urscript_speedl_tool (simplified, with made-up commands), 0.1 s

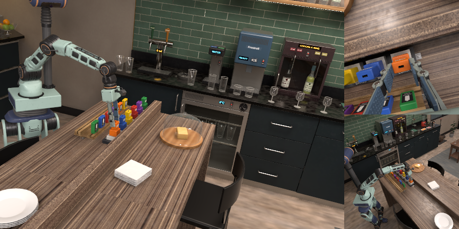R -217 722 1545, 18 98 -6, -28 0 -96, 39. Base. Camera 842, 5 39 92, 99 -12 0

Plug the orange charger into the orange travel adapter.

speedl(in_tool([0.012, -0.001, -0.069, 0.00, 0.00, 0.00]), a=5)
rq_move(201)
set_base([0.000, 0.000, 0.00])
